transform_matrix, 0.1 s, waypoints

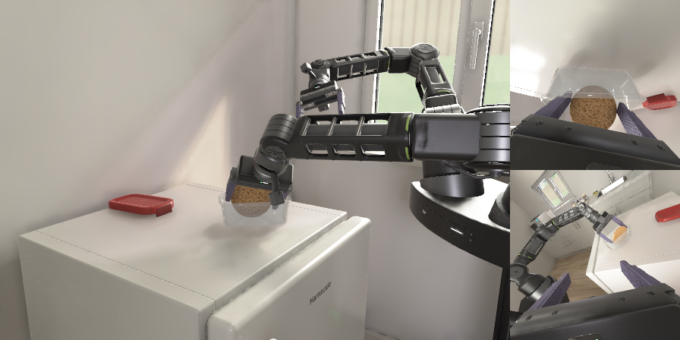R 398 -277 1058, 26 84 -48, 84 -44 -31, 110. L 632 -51 901, 8 -75 -66, 98 -8 21, 100. Camera 794 887 1192, -17 -96 -23, -98 18 0
right matrix: 0.473 0.842 0.257 0.398 0.321 -0.437 0.840 -0.277 0.820 -0.315 -0.477 1.058; gripper: 0.110
left matrix: 0.206 0.975 0.078 0.632 0.660 -0.080 -0.747 -0.051 -0.722 0.206 -0.660 0.901; gripper: 0.100

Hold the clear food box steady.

right matrix: 0.472 0.843 0.258 0.398 0.322 -0.437 0.840 -0.277 0.821 -0.314 -0.478 1.058
left matrix: 0.208 0.975 0.079 0.632 0.661 -0.081 -0.746 -0.051 -0.721 0.208 -0.661 0.901; gripper: 0.104
